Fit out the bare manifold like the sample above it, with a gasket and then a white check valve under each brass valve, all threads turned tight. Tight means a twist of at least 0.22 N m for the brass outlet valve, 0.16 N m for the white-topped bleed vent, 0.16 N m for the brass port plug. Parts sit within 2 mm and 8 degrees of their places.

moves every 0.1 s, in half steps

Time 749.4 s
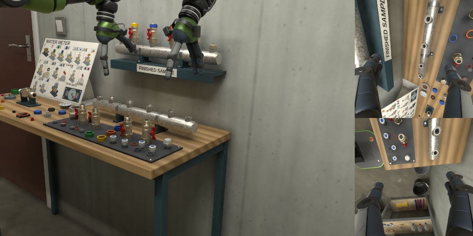C516 R503538492500600500561500579126t500425646i512574647m488574647e476451433 L446537552529588538447548430126t500575645i512426647m488426647e386485474

R496496491t500501500i500499500m500499500 L499498496t500499500i500501500m500501500
R507512486504494499500t500509500i500491500m500491500e501520487 L485506497502508500500t500491500i500509500m500509500
R523534476512484497500t500512500i500488500m500488500e500560471 L462520496504520501500t500488500i500512500m500512500
R540564458518472496500t500511500i500489500m500489500e495602442 L433536493507536504500t500489500i500511500m500511500
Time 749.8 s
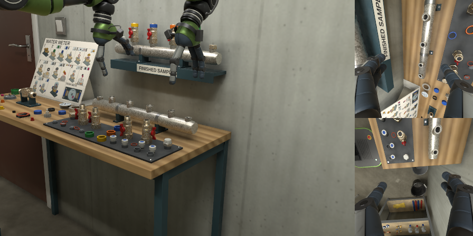C516 R506542490500600503557497582112t500435646i512564647m488564647e476455431 L443539552531587537442548435112t500566646i512436647m488436647e385486473

R547582438523460493500t500510499i500490499m500490499e486632415 L410548486510550508500t500489500i500511500m500511500
R546586413524450490500t500511500i500489500m500489500 L396554477511558512500t500489500i500511500m500511500
R539580394526442490500t500511500i500489500m500489500 L390554470510562516500t500489500i500511500m500511500
R528566381522438489500t500512500i500488500m500488500 L389550464506562519500t500489500i500511500m500511500
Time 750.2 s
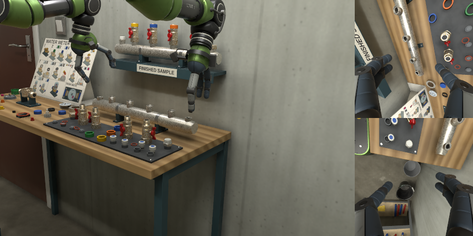C516 R514556476502598518530482594087t500447646i512551647m488551647e472480414 L425549548537588530421547461087t500553646i512448647m488448647e374495466

R515552371518436488500t500511500i500489500m500489500 L390546460505560521500t500489500i500511500m500511500
R504534366513436487500t500511500i500489500m500489500 L389542456503558524500t500489500i500511500m500511500
R493520362507436488500t500511500i500488500m500488500 L391540453502556526500t500489500i500511500m500511500
R483506362504436489500t500512500i500488500m500488500 L390536452500554529500t500489500i500512500m500512500
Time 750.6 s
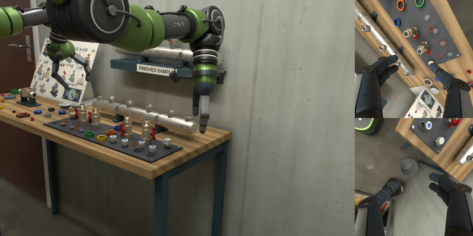C516 R515562454500596526491474596060t500461646i512538647m488538647e461499390 L406556541533592519407535492061t500540646i512461647m488461647e365502456

R476496362497436488500t500512500i500488500m500488500 L390530450499554531500t500488500i500512500m500512500
R472484363493436489500t500504499i500497499m500497499 L389524448496552534500t500496499i500503499m500503499
R471476365489438488500t500516496i500487497m500487497 L391520445494550534500t500484495i500512497m500512497
R469468368487438489500t500505499i500497499m500497499 L391516445492548535500t500497499i500502499m500502499
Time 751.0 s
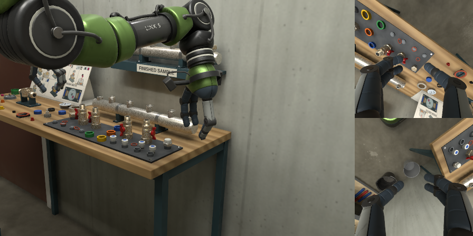C516 R510560430497597522455479586036t500474644i512527645m488527645e448508371 L387561532519598509404517522037t500527644i512472645m488472645e358506446

R468464370483440490500t500516496i500488498m500488498 L393510447492546535500t500485496i500512498m500512498
R470456371479440488500t500497501i500502501m500502501 L407506452491540531500t500503502i500500501m500500501
R473450375475440489500t500495502 L425502462492530527500t500492499i500506500m500506500
R477452390475448489500i500504502m500504502 L451500474494518518500t500507503i500496502m500496502
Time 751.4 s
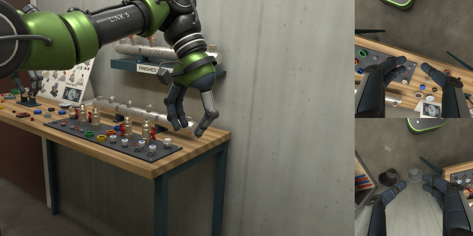C516 R505552408497600509426492566034t500475645i512526646m488526646e434509356 L371562524503600501409502542027t500522644i512477646m488477646e353508437

R482460414478458493500i500502501m500502501 Li500497501m500497501
R489474445485472495500 L493498496499504504500
R495486470
Lt500501500
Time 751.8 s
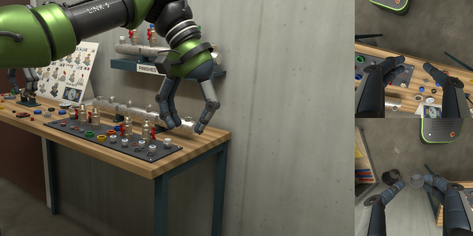C516 R503548399500600501416499554037t500472646i512527647m488527647e428509349 L370562523500600500411500545037t500528646i512473647m488473647e352509436

R499498496
hold
hold
hold
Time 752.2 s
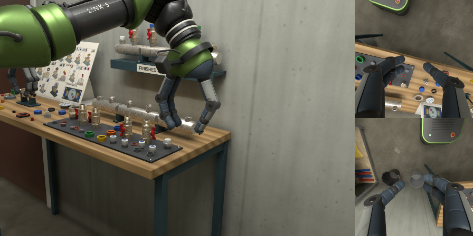C516 R503548398499600500416499554037t500472646i512527647m488527647e428509349 L370562523500600500411500545038t500528646i512473647m488473647e352509436

hold
L497498497
R498500499
hold
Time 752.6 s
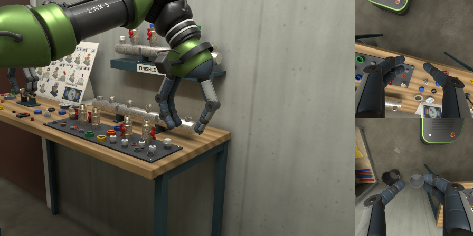C516 R503548399499600500416499554037t500472646i512527647m488527647e428509349 L369562523500600500411500545038t500528646i512473647m488473647e352509435

hold
hold
B501500500
B507500500
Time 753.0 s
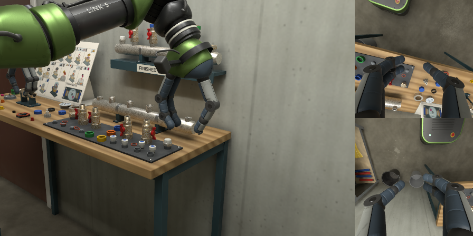C516 R503548399500600501416499554037t500472646i512527647m488527647e428509349 L369562523500600500411500545038t500528646i512473647m488473647e352509435

R500498498 B518500500
B530501500
R505502505498500500500 B540501500
B548501501
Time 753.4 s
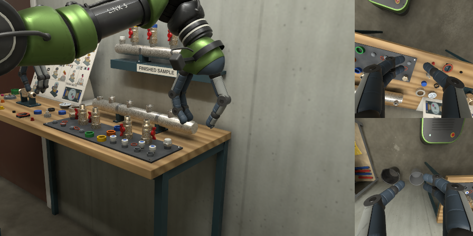C516 R509547407500600501416499554037t500472646i512527647m488527647e434509358 L376561531500600500411500545038t500528646i512473647m488473647e359509445

B552501501
B553501501
B551501500
B546500500
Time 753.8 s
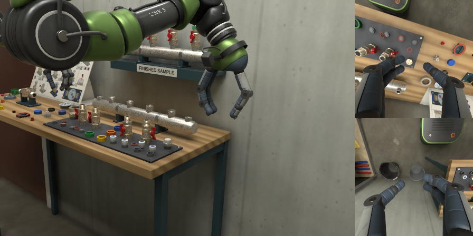C516 R525548429499600500416500554037t500472646i512527647m488527647e448509377 L391562553500600500411500545038t500528646i512473647m488473647e373509463

B538500500
R497498495 B529500500
B517501500
hold
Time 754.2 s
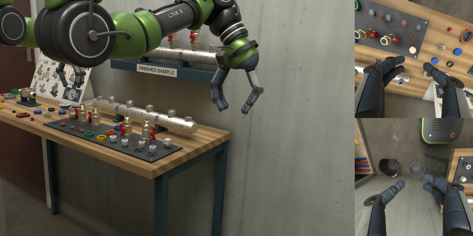C516 R532548437499600500416500554037t500472646i512527647m488527647e455509387 L398562562500600499410500545038t500528646i512473647m488473647e380509473

hold
hold
hold
hold
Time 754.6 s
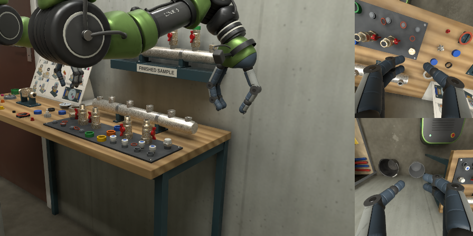C516 R530548436500600500416500554037t500472646i512527647m488527647e455509387 L396561560500600500410500545038t500528646i512473647m488473647e380509473

hold
hold
hold
hold
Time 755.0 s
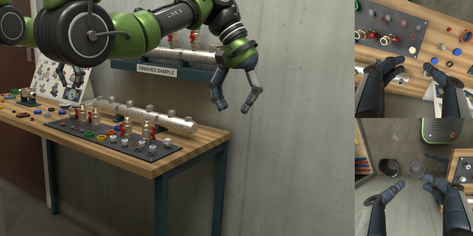C516 R531548437499600500416500554037t500472646i512527647m488527647e456509387 L397562561500600500410500545038t500528646i512473647m488473647e380509473

hold
hold
hold
L502510500
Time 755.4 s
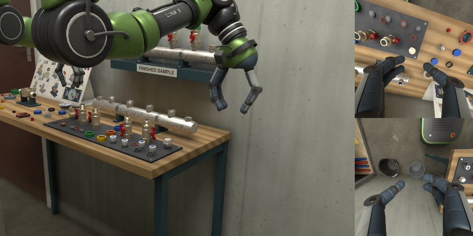C516 R531548436500600500416500554037t500472646i512527647m488527647e456509387 L397562561500600500410500545038t500528646i512473647m488473647e380509473

L504524499
L504558499
L504586499
L504590499
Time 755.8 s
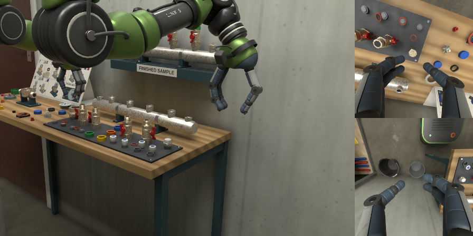C516 R531548437500600500416500554037t500472646i512527647m488527647e456509387 L398572561500600499410500545038t500528646i512473647m488473647e381509474

L504572499
L504542499
hold
L500504498
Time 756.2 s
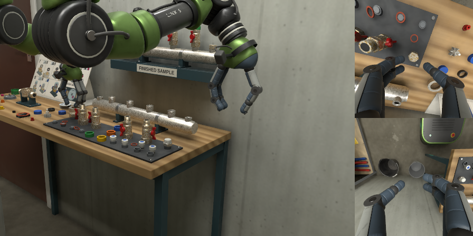C516 R531548437500600500416500554037t500472646i512527647m488527647e456509387 L398580561500600500410500545038t500528646i512473647m488473647e381508475

hold
hold
L498516498
L498534498
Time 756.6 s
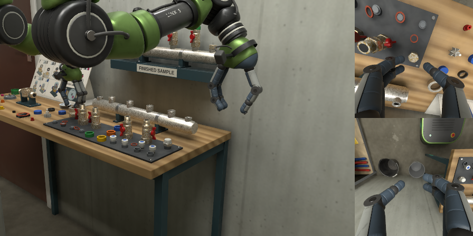C516 R531548436500600500416500554037t500472646i512527647m488527647e456509387 L398581561500600500410500545038t500528646i512473647m488473647e381508475

L498550498
L497552497
L499544496
L499534496
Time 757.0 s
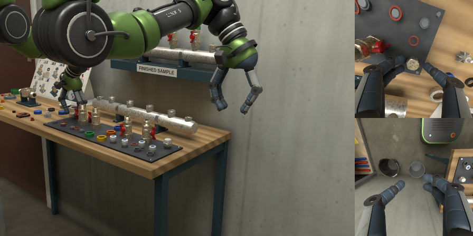C516 R531548437500600500416500554037t500472646i512527647m488527647e456509387 L398590561500600500410500544038t500528646i512473647m488473647e382508477

L500524498
L500520498
hold
L500506498
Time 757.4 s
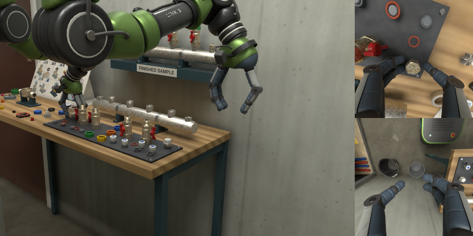C516 R531548436500600500416500554037t500472646i512527647m488527647e456509387 L398593561500600500410500545037t500528646i512474646m488474646e382508478

hold
hold
L498494498i500499501m500499501
L498486498
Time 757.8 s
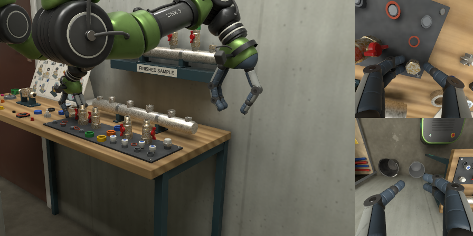C516 R531548437500600500416500554037t500472646i512527647m488527647e456509387 L398593561500600500410500545038t500528646i512473647m488473647e382508478

L498484498m500499501
L500488498
hold
hold
